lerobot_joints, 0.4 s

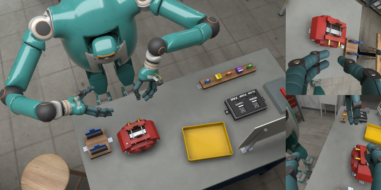R joints 51 52 -20 105 118 -83 36, 397 -97 1081, -19 82 -53, 96 27 8, 126, tips 0 -75 146, 12 74 147, -12 74 147. L joints 72 59 -42 124 -101 79 -2, 436 75 1068, 35 -42 -84, 8 -88 48, 16, tips 0 17 145, 12 -16 147, -12 -16 147. Torso joints 486. Base. Camera 964 -56 2128, -45 11 -89, 33 94 -5
{"right_j1.pos": 50.7, "right_j2.pos": 52.4, "right_j3.pos": -19.5, "right_j4.pos": 104.9, "right_j5.pos": 117.8, "right_j6.pos": -83.1, "right_j7.pos": 36.2, "right_grip.pos": 100, "right_thumb_x.pos": 0.0, "right_thumb_y.pos": -74.9, "right_thumb_z.pos": 145.6, "right_index_x.pos": 11.5, "right_index_y.pos": 73.6, "right_index_z.pos": 146.7, "right_middle_x.pos": -11.5, "right_middle_y.pos": 73.6, "right_middle_z.pos": 146.7, "left_j1.pos": 72.5, "left_j2.pos": 58.5, "left_j3.pos": -42.2, "left_j4.pos": 124.1, "left_j5.pos": -100.8, "left_j6.pos": 79.3, "left_j7.pos": -1.9, "left_grip.pos": 12, "left_thumb_x.pos": 0.0, "left_thumb_y.pos": 17.1, "left_thumb_z.pos": 145.0, "left_index_x.pos": 11.5, "left_index_y.pos": -15.5, "left_index_z.pos": 146.5, "left_middle_x.pos": -11.5, "left_middle_y.pos": -15.5, "left_middle_z.pos": 146.5, "t1.pos": 485.6, "forward.pos": 0.0, "left.pos": 0.0, "turn_left.pos": 0.0}

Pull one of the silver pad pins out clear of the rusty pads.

{"right_j1.pos": 50.7, "right_j2.pos": 52.4, "right_j3.pos": -19.5, "right_j4.pos": 104.9, "right_j5.pos": 117.8, "right_j6.pos": -83.1, "right_j7.pos": 36.2, "right_grip.pos": 100, "right_thumb_x.pos": 0.0, "right_thumb_y.pos": -74.9, "right_thumb_z.pos": 145.6, "right_index_x.pos": 11.5, "right_index_y.pos": 73.6, "right_index_z.pos": 146.8, "right_middle_x.pos": -11.5, "right_middle_y.pos": 73.6, "right_middle_z.pos": 146.8, "left_j1.pos": 73.5, "left_j2.pos": 46.8, "left_j3.pos": -49.3, "left_j4.pos": 124.0, "left_j5.pos": -116.8, "left_j6.pos": 82.7, "left_j7.pos": 27.9, "left_grip.pos": 13, "left_thumb_x.pos": 0.0, "left_thumb_y.pos": 17.4, "left_thumb_z.pos": 145.1, "left_index_x.pos": 11.5, "left_index_y.pos": -15.9, "left_index_z.pos": 146.6, "left_middle_x.pos": -11.5, "left_middle_y.pos": -15.9, "left_middle_z.pos": 146.6, "t1.pos": 485.6, "forward.pos": -0.2, "left.pos": -0.2, "turn_left.pos": 0.0}
